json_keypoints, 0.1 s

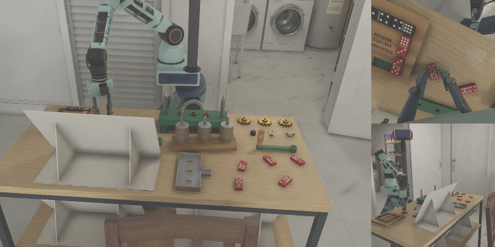R 319 445 39, 0 0 -100, -83 -56 0, 40. Base. Camera 1 1753 794, -3 -86 -51, -100 2 3
{"arm": {"points": [318.9, 445.8, 158.8, 344.3, 462.3, 38.9, 294.5, 428.7, 38.8]}, "base": [0.0, 0.0, 0.000]}

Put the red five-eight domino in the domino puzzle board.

{"arm": {"points": [318.7, 445.7, 149.8, 344.3, 462.3, 29.9, 294.5, 428.7, 29.7]}}
